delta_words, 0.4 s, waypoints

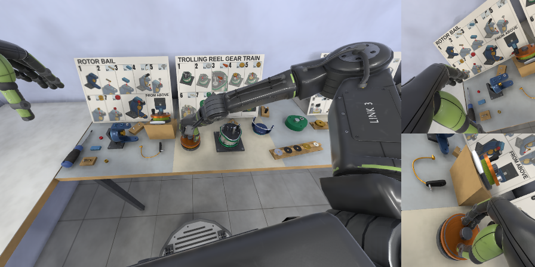R -44 447 368, 1 100 -1, -78 2 62, 32, tips 14 23 125, 24 71 126, 6 71 125, -10 40 66, -22 40 59. L -341 167 249, 0 100 0, 22 0 -98, 96, tips 15 12 123, 21 -106 124, 4 -106 125, -13 -107 122, -28 -104 102. Base. Camera 496, 0 75 66, 100 0 0

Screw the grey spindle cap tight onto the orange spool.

R left 1 up 2 away 4 ccw 25 tipleft 1 open 1t500500500i500500500m500500500r500500500l501499501 L left 1 B500500500
